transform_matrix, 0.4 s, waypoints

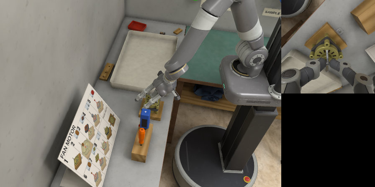R 482 86 169, 21 -22 -95, 81 58 5, 6, tips 0 -16 176, 30 110 167, 0 13 178, -30 110 167. Camera 572 1062 1255, 0 -67 -74, -100 -4 3
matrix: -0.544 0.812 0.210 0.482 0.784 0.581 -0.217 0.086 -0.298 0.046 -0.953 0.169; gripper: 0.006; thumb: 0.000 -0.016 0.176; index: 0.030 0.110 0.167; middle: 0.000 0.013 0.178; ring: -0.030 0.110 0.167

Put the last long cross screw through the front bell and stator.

matrix: -0.545 0.812 0.209 0.481 0.784 0.582 -0.215 0.088 -0.297 0.046 -0.954 0.167; gripper: 0.000; thumb: 0.000 -0.014 0.175; middle: 0.000 0.009 0.177; ring: -0.030 0.111 0.167
